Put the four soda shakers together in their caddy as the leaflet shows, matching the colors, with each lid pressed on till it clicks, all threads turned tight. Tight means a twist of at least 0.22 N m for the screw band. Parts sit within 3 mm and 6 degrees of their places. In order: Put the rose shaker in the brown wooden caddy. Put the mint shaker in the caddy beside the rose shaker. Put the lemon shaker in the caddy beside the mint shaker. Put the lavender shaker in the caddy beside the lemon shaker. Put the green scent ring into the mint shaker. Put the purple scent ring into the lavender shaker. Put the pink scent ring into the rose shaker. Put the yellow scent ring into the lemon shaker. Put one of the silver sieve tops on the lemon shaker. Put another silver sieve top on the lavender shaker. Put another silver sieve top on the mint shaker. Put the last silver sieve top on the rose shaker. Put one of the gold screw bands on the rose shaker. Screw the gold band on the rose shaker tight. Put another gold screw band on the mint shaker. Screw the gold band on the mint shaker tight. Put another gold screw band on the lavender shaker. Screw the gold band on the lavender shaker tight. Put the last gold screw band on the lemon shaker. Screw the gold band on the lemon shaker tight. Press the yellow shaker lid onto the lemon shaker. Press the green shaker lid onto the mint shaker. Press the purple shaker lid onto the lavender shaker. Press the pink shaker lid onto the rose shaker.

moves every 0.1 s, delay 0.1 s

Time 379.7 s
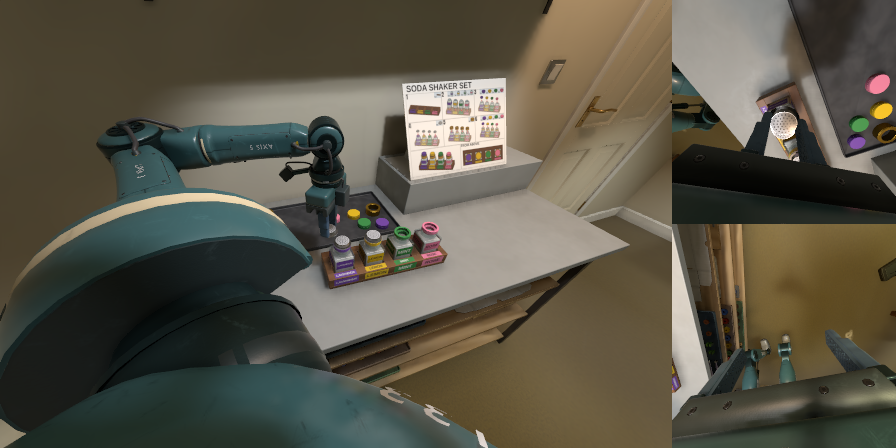C540 R632559256500600500559500419110e612515184 L500590351500600500538500592034e427538342 E554540

hold
L500500500
hold
hold
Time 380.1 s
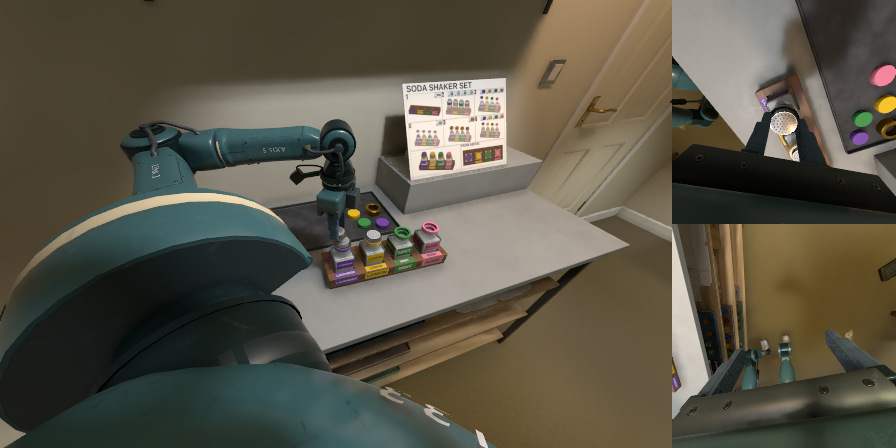C540 R632559256500600500559500419110e612515184 L502590350500600500538500593034e428538342 E554540

hold
hold
L499500501
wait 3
B504499500
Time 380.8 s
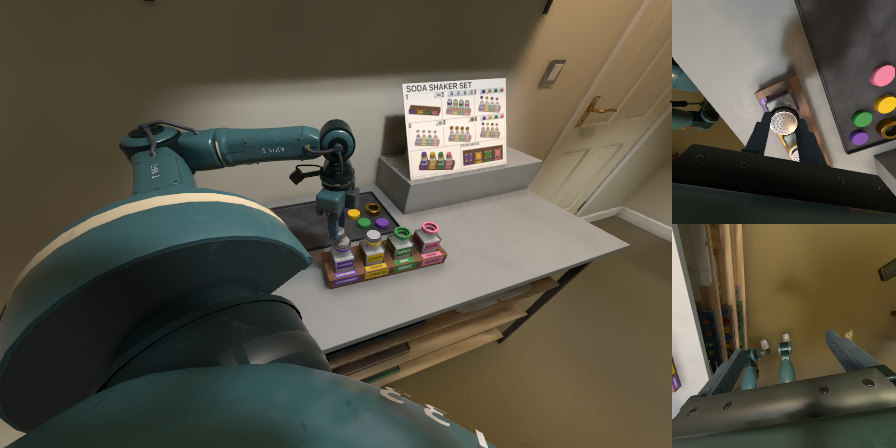C540 R632559256500600500559500419110e612515184 L502590351500600500538500593034e428538342 E554540

B515495500
B529490500
B541486500
B549484500
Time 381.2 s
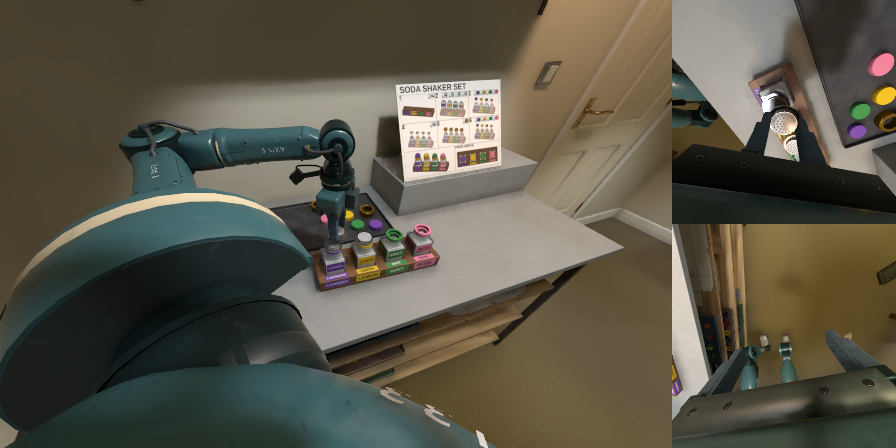C540 R632559256500600500559500419110e613515184 L502590351500600500538500593034e428538342 E554540

B552484500
B550484500
B543486500
B532489500
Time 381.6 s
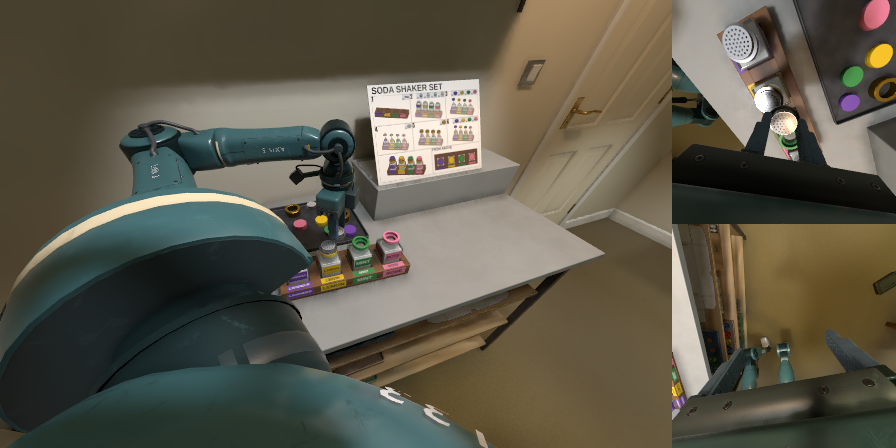C540 R632559256500600500559500419110e612515184 L502590351500600500538501593034e427538342 E554540

L499500499 B518494500
hold
hold
hold
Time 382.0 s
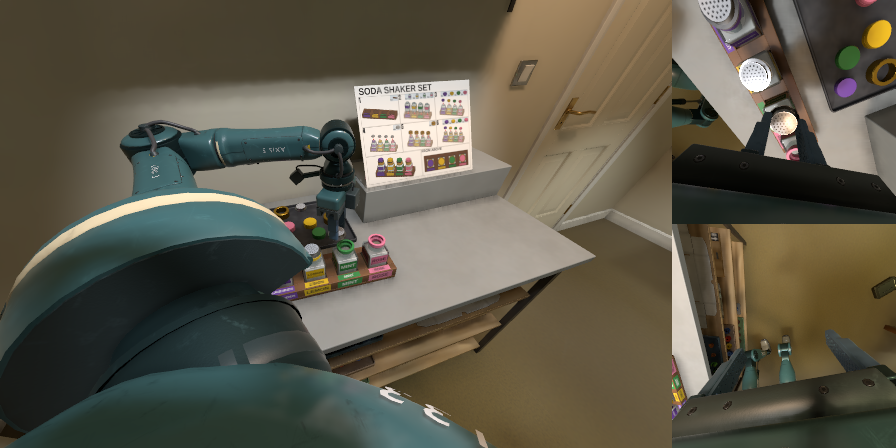C540 R632559256500600500559500419110e613515184 L502590351500600500538500593034e428538342 E554540

hold
hold
hold
hold
L508503497
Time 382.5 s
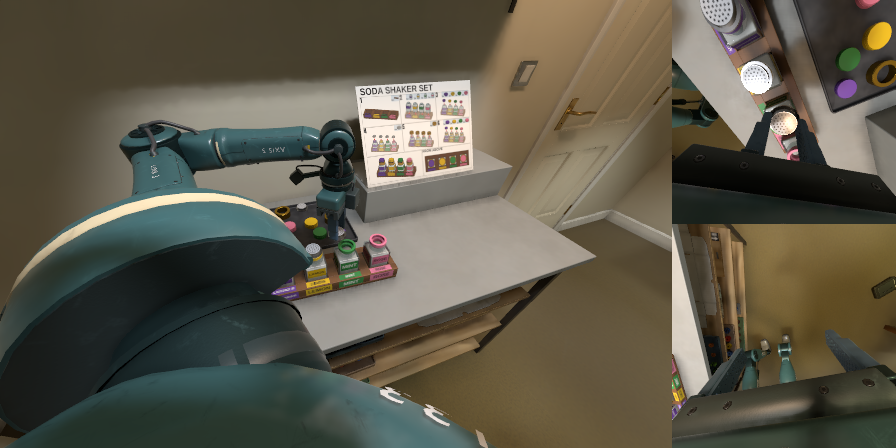C540 R632559256500600500559500419110e612515184 L502590350500600500538500593034e428538342 E554540

L515506495
L514509496
L510510497
L505509498501500500500
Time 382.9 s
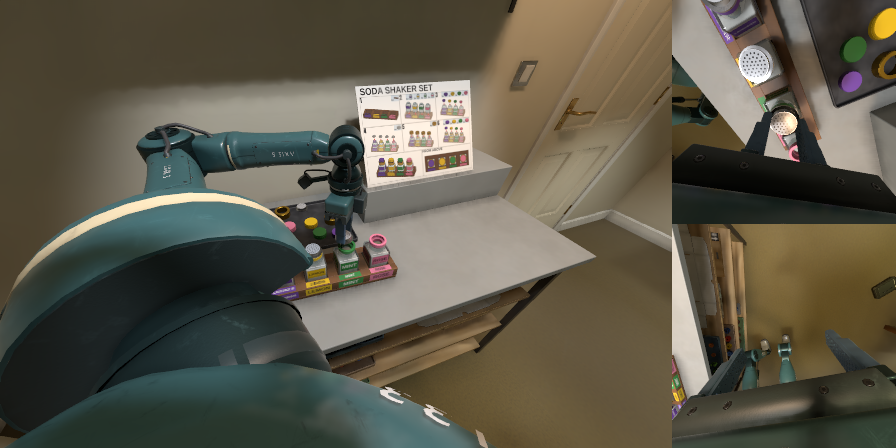C540 R632559256500600500559500419110e612515184 L507593349500600500538500593034e433541345 E554540

L502508499
L500507500
L500506500
hold
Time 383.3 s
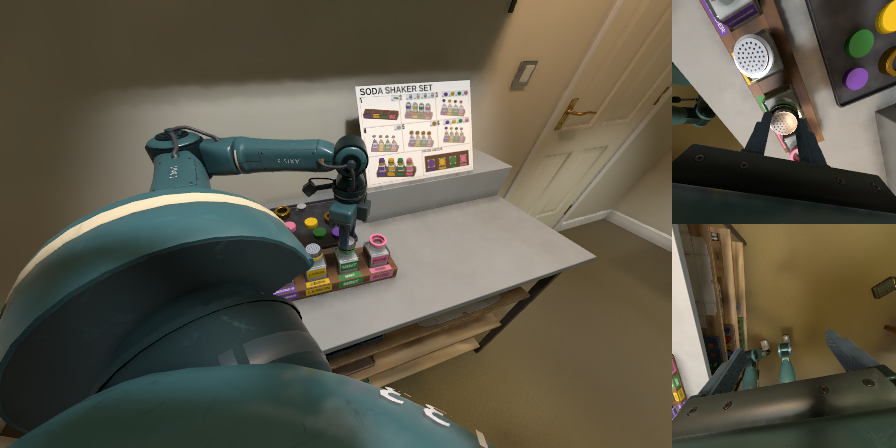C540 R632559256500600500559500419110e612515184 L508597349500600501538500593034e433541346 E554540

L500501500
hold
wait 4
L499500500
hold
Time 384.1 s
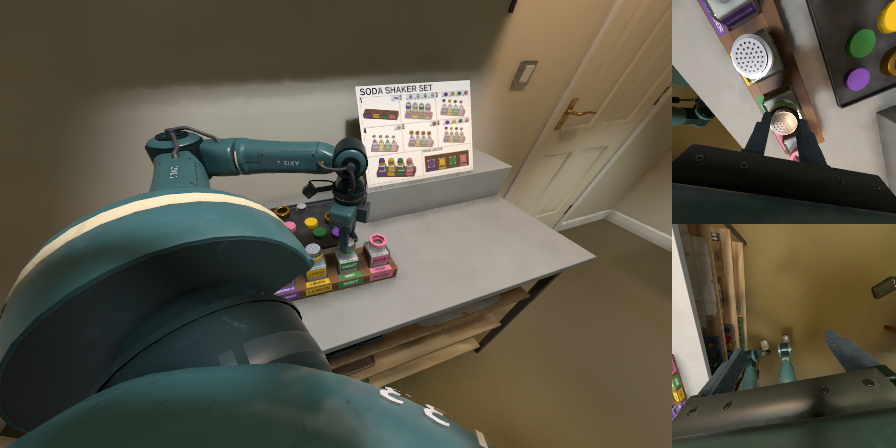C540 R632559256500600500559500419110e612515184 L508597349500600501538500593034e433541346 E554540

hold
hold
L500500500500500500513
hold
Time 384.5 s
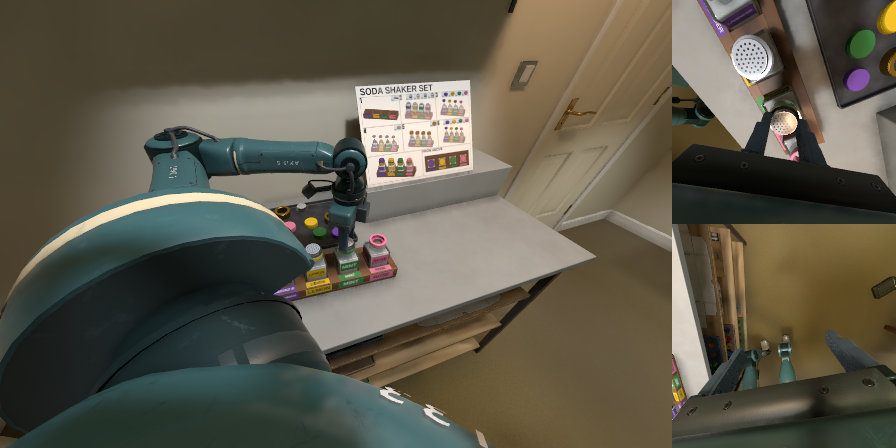C540 R632559256500600500559500419110e612515184 L508597349500600501538500593038e433541345 E554540

hold
hold
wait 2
L498490502
L496482508500501500503
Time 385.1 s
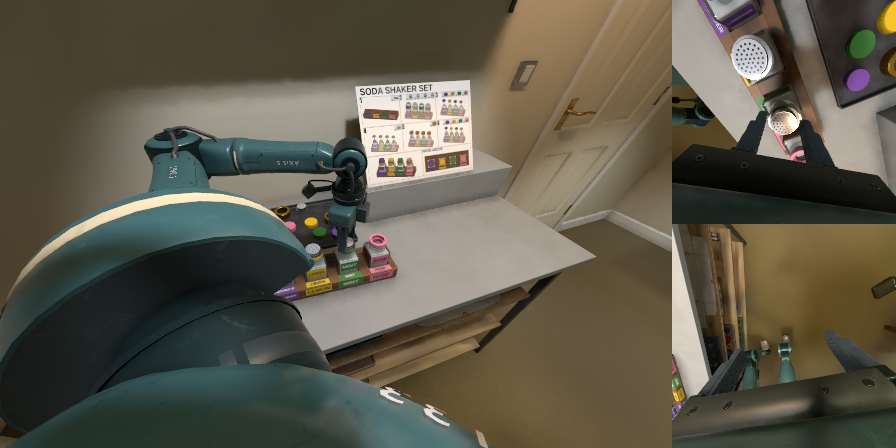C540 R632559256500600500559500419110e612515184 L508597349500600500538500593047e433541345 E554540

L489486522500505500500
L482494535500510500500
L477503543500514500500
L476510544500516499500
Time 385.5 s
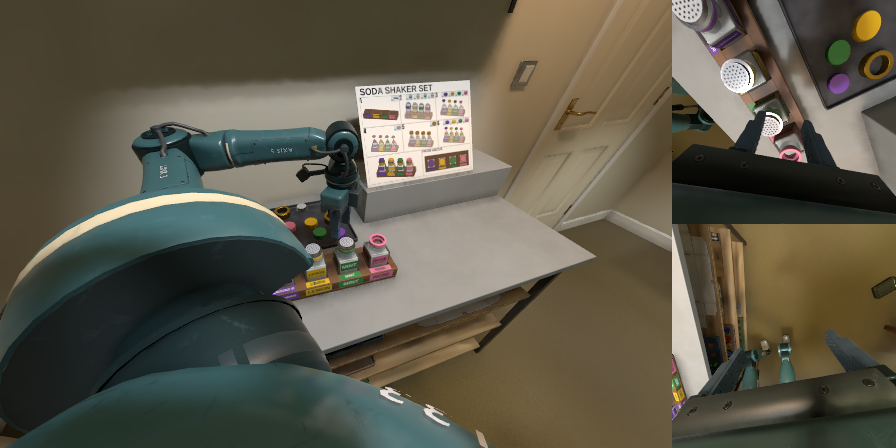C540 R632559256500600500559500419110e612515184 L502592360500600500548500588050e428539343 E554540

L476514545500517499500
L476516545501517500500
L476517545501517500500
L477517544501517500500
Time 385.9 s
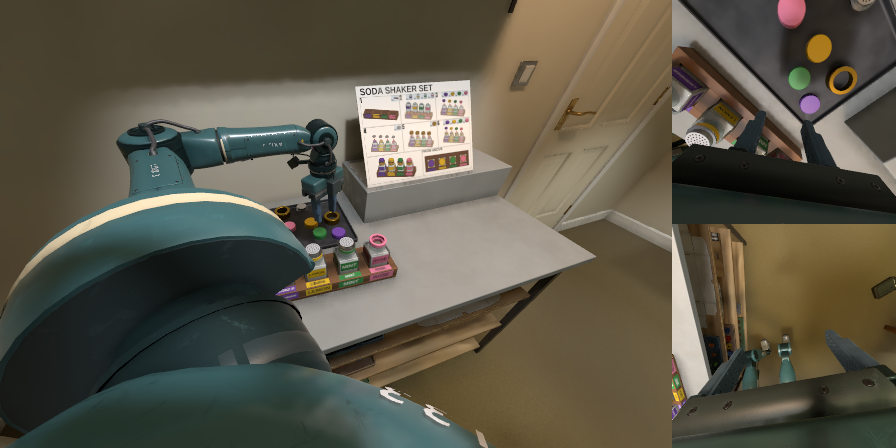C540 R632559256500600500559500419110e612515184 L491598380500600500568500573050e427538342 E554540

L477517544501517500500
L477517545501517500500
L477517544501516500500
L477517544501516500500
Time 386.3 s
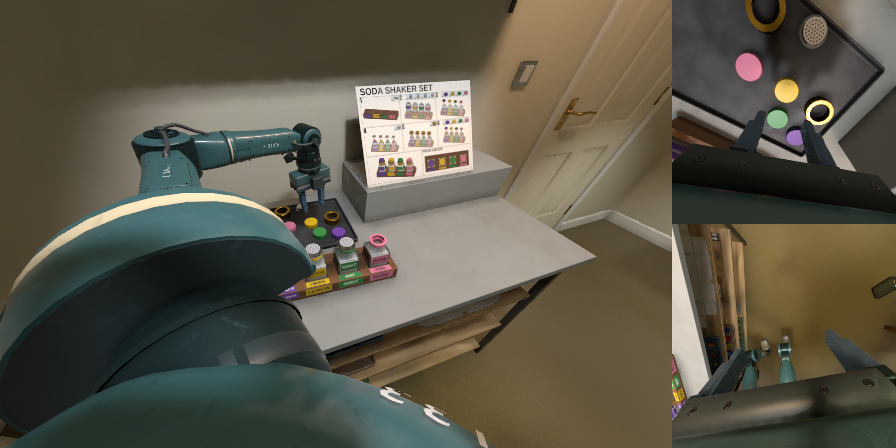C540 R632559256500600500559500419110e612515184 L481606400500600499585500553050e432542345 E554540

L478518544501515500500
L480518543501513501500
L484518534501508501500e531511511
L490516521e525508509
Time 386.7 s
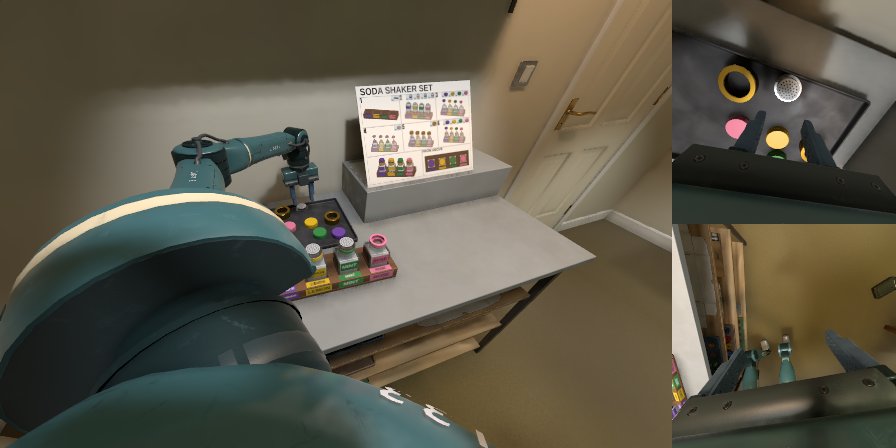C540 R632559256500600500559500419110e612515184 L471614418500600499594500535050e445548351 E554540

L496508511
hold
hold
L500500500
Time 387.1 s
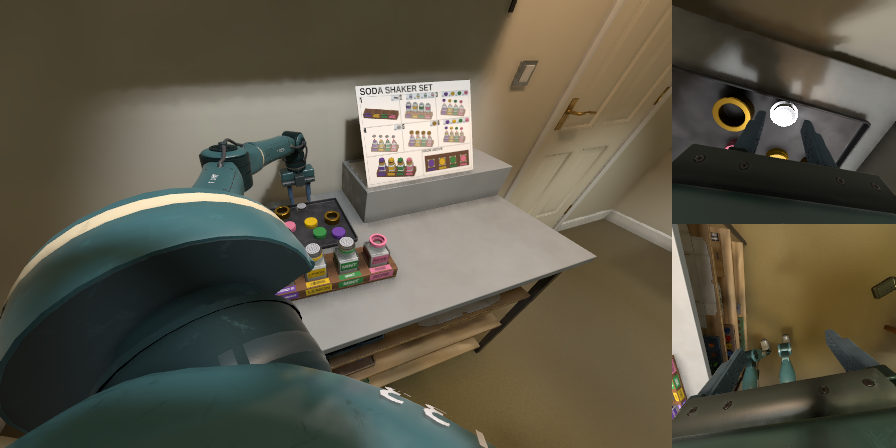C540 R632559256500600500559500419110e612515184 L469617422500600499594500534050e449549352 E554540

L500502500
L500507500501498500500
L501512500501495500500
L501513500500495500500
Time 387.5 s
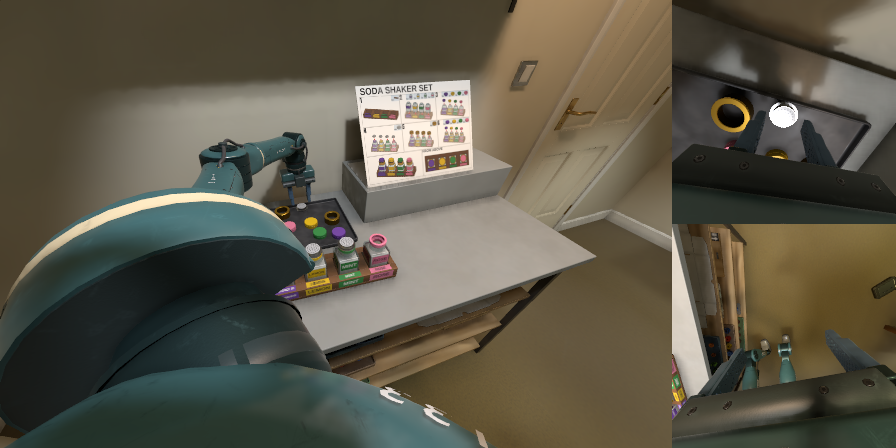C540 R632559256500600500559500419110e612515184 L469619422500600500593500536050e449550352 E554540

L501512500500497500500
L500507500
hold
hold
